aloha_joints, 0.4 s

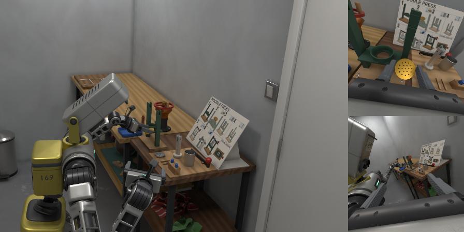R joints 7 50 48 124 -40 85 -17, 275 -269 1110, 25 97 -7, 95 -26 -15, 110. L joints -17 46 43 129 -133 63 14, 429 470 948, 91 15 -38, 16 -99 -1, 54. Torso joints 295. Base. Camera 41 -1432 1746, 25 91 -34, 97 -24 7
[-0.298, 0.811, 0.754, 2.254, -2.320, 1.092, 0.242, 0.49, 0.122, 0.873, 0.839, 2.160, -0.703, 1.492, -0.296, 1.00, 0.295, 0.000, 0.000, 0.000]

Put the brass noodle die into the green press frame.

[-0.256, 0.808, 0.810, 2.022, -2.206, 0.878, 0.025, 0.40, 0.121, 0.873, 0.840, 2.160, -0.703, 1.493, -0.296, 1.00, 0.295, 0.000, 0.000, 0.000]
